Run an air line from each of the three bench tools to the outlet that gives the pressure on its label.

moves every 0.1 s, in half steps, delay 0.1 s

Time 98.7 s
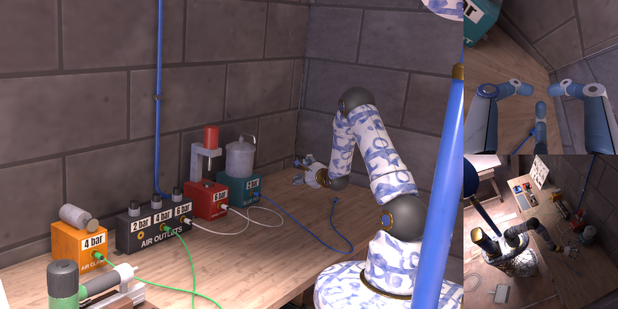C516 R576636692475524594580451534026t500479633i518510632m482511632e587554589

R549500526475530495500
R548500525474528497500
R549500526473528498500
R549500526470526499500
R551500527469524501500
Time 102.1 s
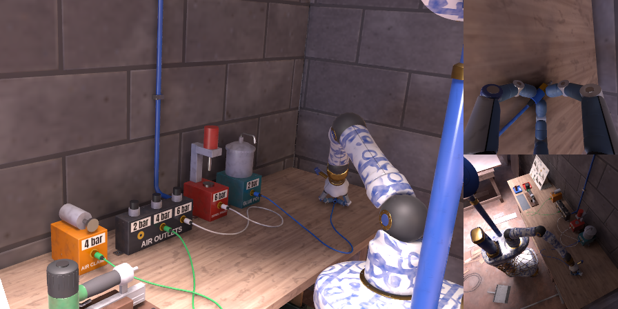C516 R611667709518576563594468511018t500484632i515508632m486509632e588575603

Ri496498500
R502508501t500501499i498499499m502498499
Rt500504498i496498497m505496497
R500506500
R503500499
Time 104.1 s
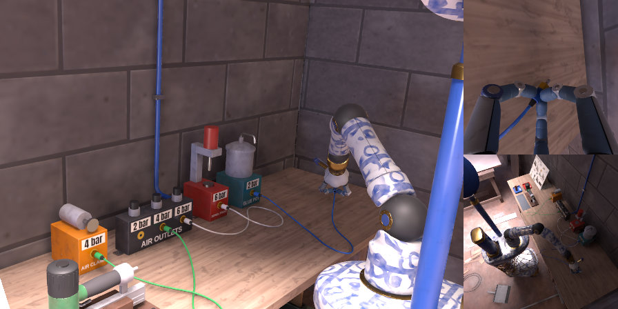C516 R608656706517576563593467515010t500485633i507504628m488509633e587567599

R432472433502482501500t500509494m509489491
R425482426500484500500t500510493i497499499m510488489
R422492423501484498500t500511492i496498499m512487488
R420498422501486498500i496497498m512487487
R420500422500486500500i496498499
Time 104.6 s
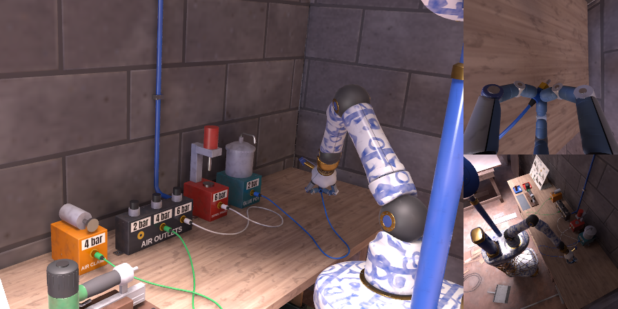C516 R589651688507574567590466528010t500485633i507504628m487509633e583553586

R422500423500486500500
R422500423502488501500
R422500423502488501500
R422500423500486500500t500510492i499499501m511487489
R422500423500486500500t500509493i502501503m509488490e456488440
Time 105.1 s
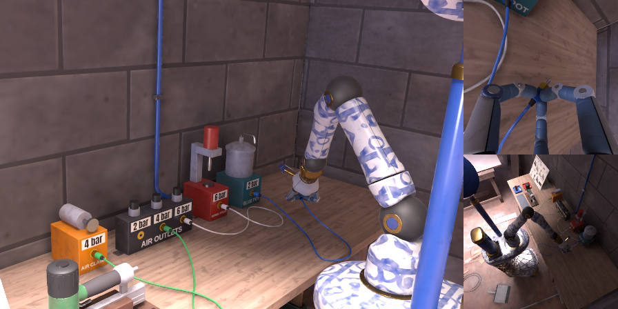C516 R568651667498573569586466538010t500485633i507504628m487509633e574546572

R422500423503486499500e454492436
R420500422503486499500i501501502e458492437
R422500423500488500500e465494436
R419500423500488500500i499499500
R419500423503486499500
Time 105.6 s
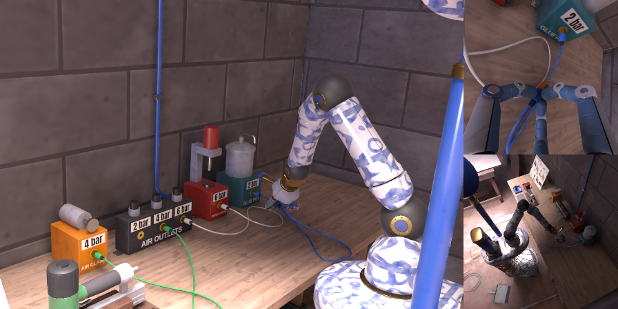C516 R547651647490572569580465548011t500485633i509505631m487508633e563543556

R422498423503486499500
R422500423502486501500
R422500423502486501500
R422500423502486501500
R420500422502486501500
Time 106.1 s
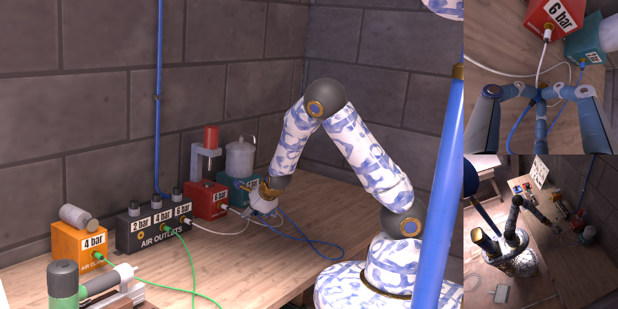C516 R526651626481570568573464558011t500485633i509505631m487508633e556544537

R420500422502486501500
R420500422502488501500
R422498423502486501500
R422500423502486501500
R421500424502486501500
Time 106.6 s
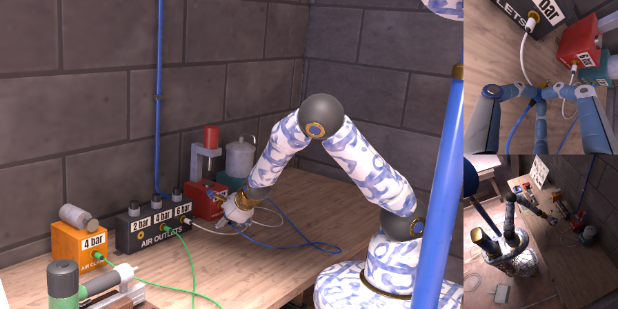C516 R503651603471569566565464567011t500485633i509505631m487508633e550551511

R420500422502486501500
R422500423502486501500
R421500424502484501500
R417504427503480502500
R415510430503476502500
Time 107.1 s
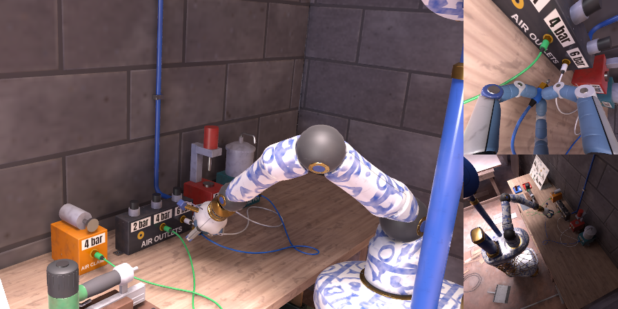C516 R481652583461568563555463574011t500485633i509505631m487508633e548563492

R415514444503472502500m510488489
R414518462502468504500t500510492i497498498m511487488
R420516486502472504500t500511492i495497497m512487487
R433512512501480503500t500512491m513486486
R451510525501486503500
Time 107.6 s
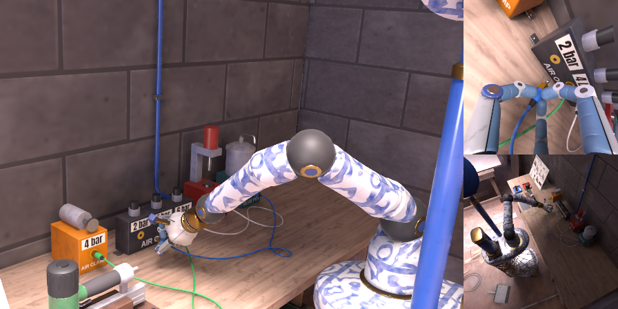C516 R461656574447565555539461584011t500485633i508504630m487508633e544565497

R465506528499492502500i496498499m512486487
R478502522499494502500
Rt500510493i499500501m510487489
Rt500508494i502501503m509489491
Rt500509493
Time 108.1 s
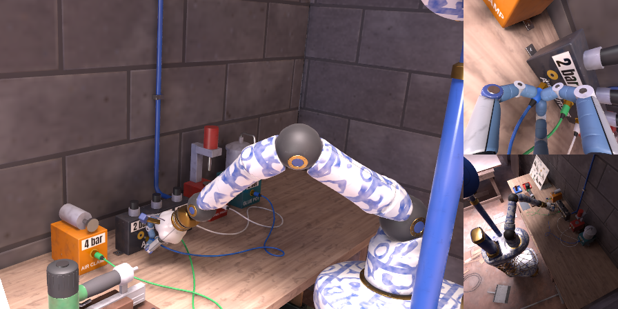C516 R454657579444565552534461586010t500485633i508504630m487508633e539565509

Ri501500501m510489490
Ri499499499
hold
hold
hold
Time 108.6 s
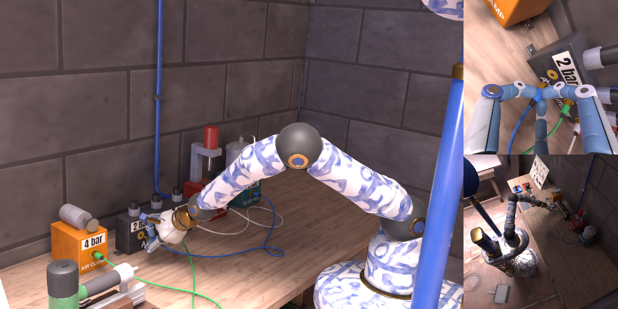C516 R454657579444565551534461586012t500485632i510505631m487508633e539564510

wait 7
R495498504499502497500
R492498507498504496500
R489500507
R489500507
R491500508
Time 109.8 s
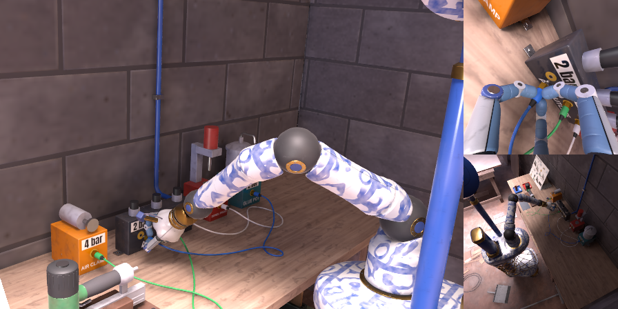C516 R453657580446566552535462586012t500485632i510505631m487508633e538567508

R492498507
R492498507
R491498508
R491500508
R490500510t499510493i497498498m510488489
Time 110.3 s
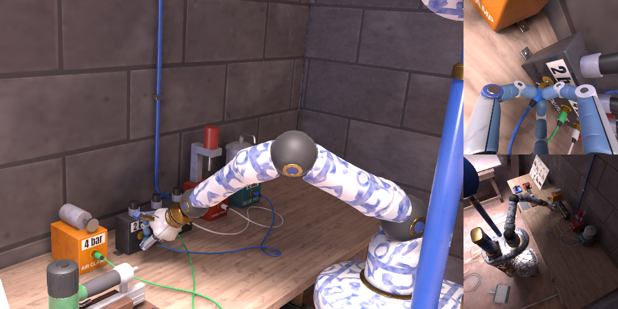C516 R450657582446566552535462586012t500485632i510505631m487508632e537569509

R489500512500500500500i495497497m512487488
R489500512t499512492i494497496m513487487
Ri494497497
Rt499511492m513488488
R495500504i496498499
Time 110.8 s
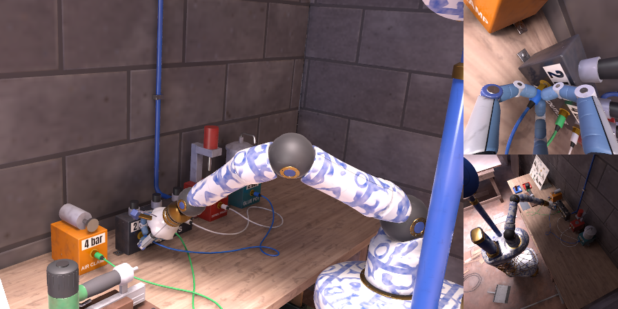C516 R449657584446566552535462586011t500484632i508504629m486507632e536570510

hold
hold
R499500502t500506496i499499500m507494494
R503500499502500501500t500501500i500499500m501500500
R504504500510498510500t500499500i501500500m499500500
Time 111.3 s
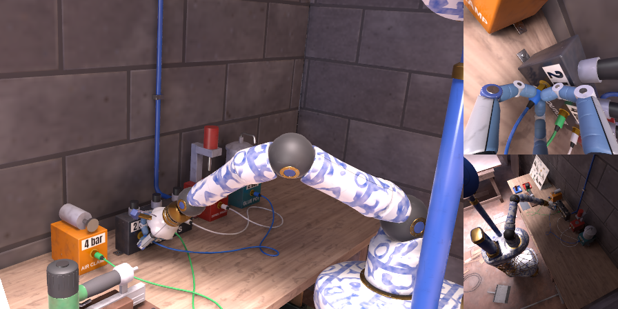C516 R449657584446566552535462586011t500484633i508504629m486507632e536570510

R505506499518496522500t500498500i502501500m498501500e501498503
R505506499522496526500t500497500i502502500m498501500e497508498
R505508496523496527500t500497500i503502500m497501500
R505506499523496527500
R504506498523496527500t500499500m499500500
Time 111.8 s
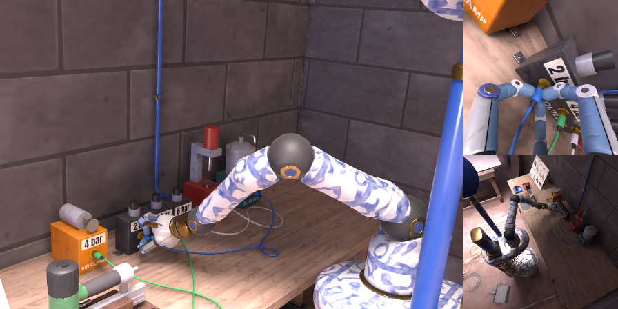C516 R449657584434547559540456580016t500481633i510505629m484508632e535571510

R503504499523496527500t500501500i504503502
R501502498522496526500i504503503m500501500
R501500498515498518500i504503503
hold
Ri502501501
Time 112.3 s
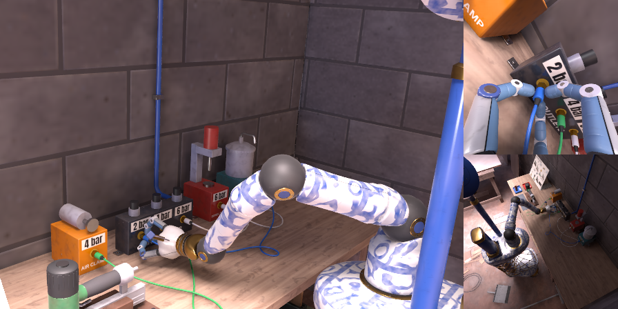C516 R449657583425521563548451573021t500481633i514508632m483509632e532582506

Rt500503500i498499501m503499500
Rt500506500i496498500m504498500
Rm504498500
Rt500499500i496497500m504498500
Ri496497500m501500500
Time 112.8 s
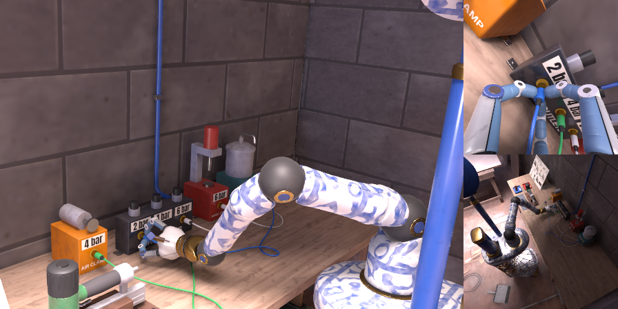C516 R449657583425520563548451573014t500485633i512507632m486508633e532582506

Ri496497500
Rt500511494i489494491m512493491
Rt500518488i481490481m521488481
R499500502t500519487i479488478m522487479
R497500505t500519485i477487475m524485476
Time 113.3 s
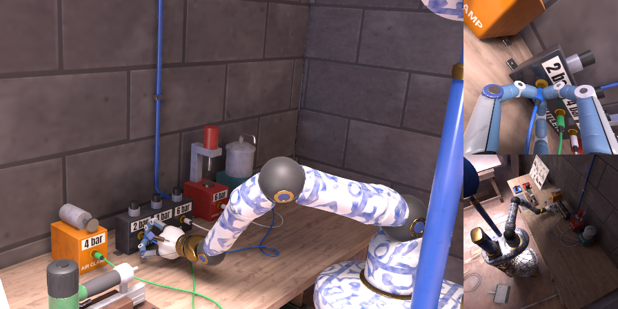C516 R449657583425520563548451573010t500485632i510506632m488508632e532582506

R492500509t500521483i475485471m526484472
R486500513t500523481i473484467m528483469
R481500517i473484468
R479500520
R475500523t500523481i474484470
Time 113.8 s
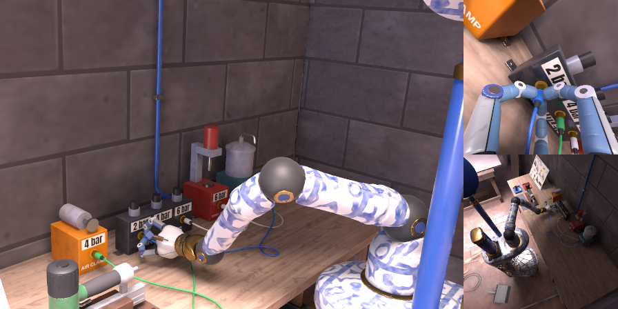C516 R448657584425520563548451573010t500486632i508505630m488509632e531583507

R475502523
R478502522t500523480i475485475m528481467
R478502522
R478502522
hold
hold
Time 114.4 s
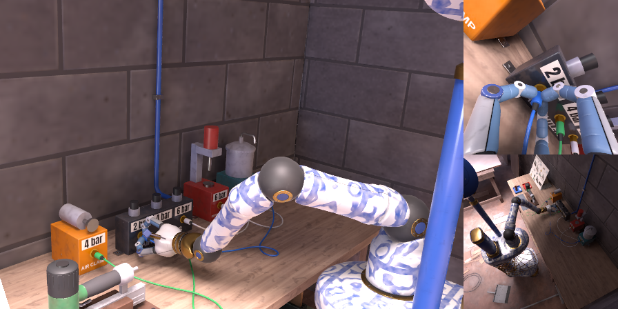C516 R447657585425521563548451573010t500485631i508505627m489510632e531583508

R487502515
R493502508
R498500503
R502500501t500519486i480489483m523484477
R502500501t500507496i492495495m509494494
Rt500499500i500500499m500500499
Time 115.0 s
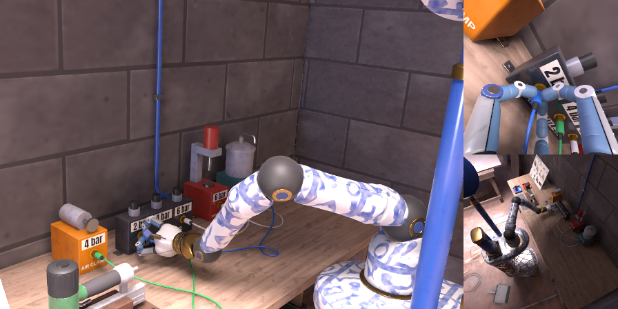C516 R447656585425520563548451573010t500485632i508505628m489509633e531582508

Rt500498499i501500499m499501499
Rt500498499i502501499m498501499
Rt500498500i502501500m498501500
R500500500t500495500i506504501m495502500
Rt500494500i507505503m494502500
Rt500497500i507504503m495501500
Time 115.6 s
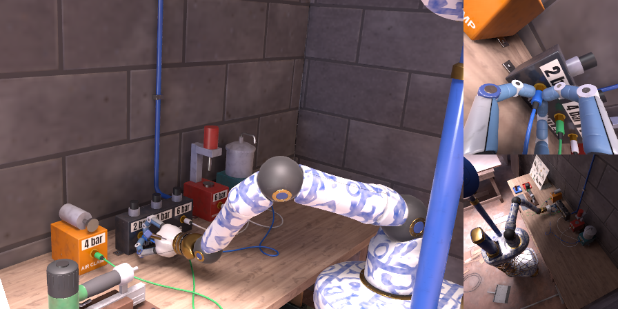C516 R447657585425520563548451573019t500480632i512507628m485511632e531583507

Ri505503503m497500500
R503498499
R513492489i502501501m499499500
R527480477499500497500t500500501
R537460468495500493500
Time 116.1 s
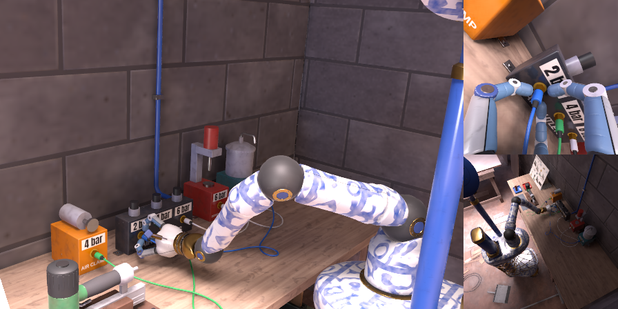C516 R449656583425520563548451573027t500478632i518511632m481511632e533579506

R542442464490500490500t500497500i503502500m497501500e549414480
R544430463486500485500t500492500i508505501m493504500e565398484
R547426463482500478500t500488503i512507505m488507505e577392491
R542430467482502476500t500488506i512507507m489507507
R538440471481502477500m492505506
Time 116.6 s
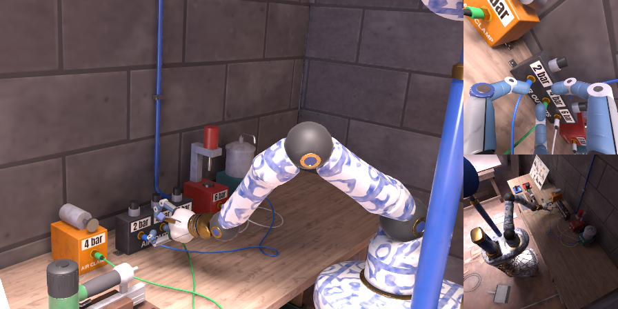C516 R461640573428537559541453578047t500468634i527516635m473516635e550554502

R530452476483500481500i504502503
R524460482487500483500
R518470485490502485500
R512476486492502491500
R507486492494500494500
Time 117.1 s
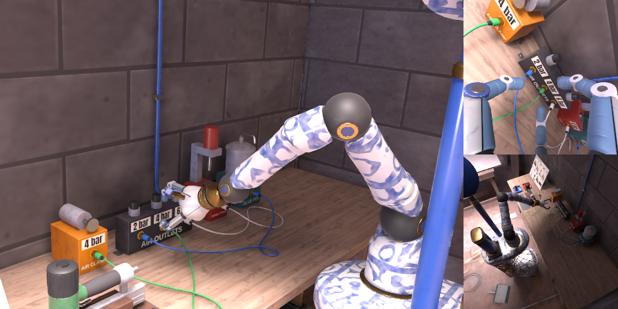C516 R467631568435554554534457584059t500463639i533519639m467519639e561546500

Rt500499501
hold
hold
hold
hold
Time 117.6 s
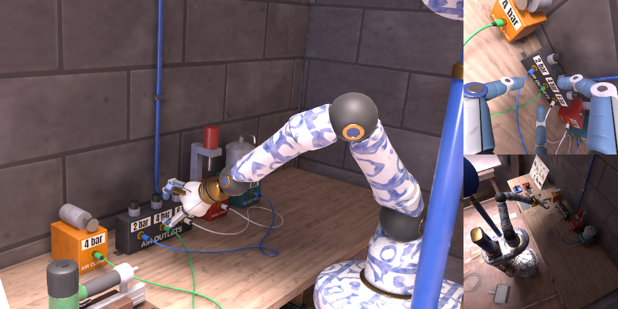C516 R468629567437557553533459585060t500462639i533519639m467519639e563545498

hold
hold
hold
hold
hold
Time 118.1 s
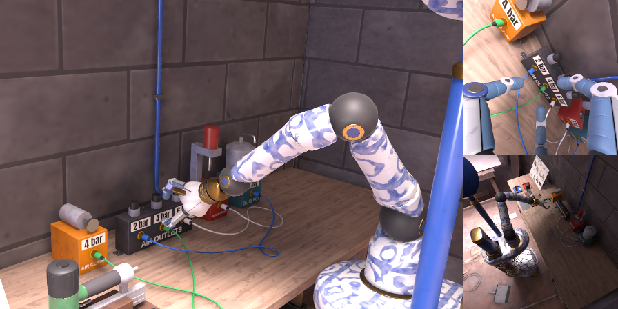C516 R468629567437557553533459585060t500462640i533519639m467519639e563545498

hold
hold
hold
hold
hold
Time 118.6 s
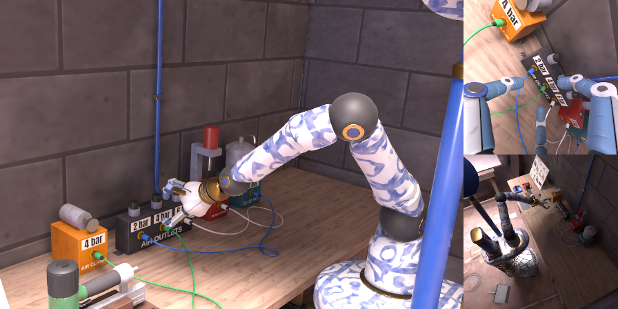C516 R468629567437557553533459585060t500462640i533519639m467519639e563545498

done
